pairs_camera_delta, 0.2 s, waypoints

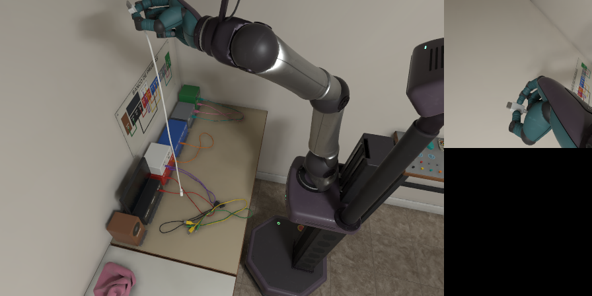R -165 -241 484, -99 9 -7, -12 -77 63, 5, tips 18 32 106, 18 60 108, 6 45 63, -10 43 56, -22 42 50. Base. Camera 1220, 0 -63 -78

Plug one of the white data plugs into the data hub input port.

position x=+0 y=+23 z=+28 rotation rx=+0.0 ry=+0.3 rz=-0.5 grip=-5 thumb thumb_x=+1 thumb_y=+7 thumb_z=-3 index index_x=+1 index_y=-8 index_z=-5 middle middle_x=+0 middle_y=+0 middle_z=+0 ring ring_x=+0 ring_y=+0 ring_z=+0 little little_x=+1 little_y=+0 little_z=+1 | base forward=+0 left=+0 turn_left=+0.0
